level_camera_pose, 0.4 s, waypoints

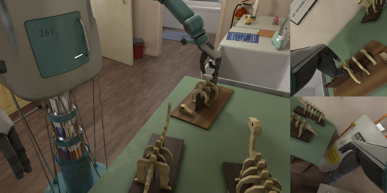R -279 348 326, 0 100 0, 76 0 -65, 96, tips 15 -12 123, 21 106 124, 4 106 125. L 286 447 909, 0 100 0, -84 0 55, 17, tips 15 -25 124, 15 -69 126, 6 -44 74. Base. Camera 1446, 0 53 85, 100 0 0
R430587332500600500576500435096t500500500i500500500m500500500 L572612477500600500416500555017t500500500i500500500m500500500 B500500500

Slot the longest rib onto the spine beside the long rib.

L572618477500600500417500555012t500496500i500505500
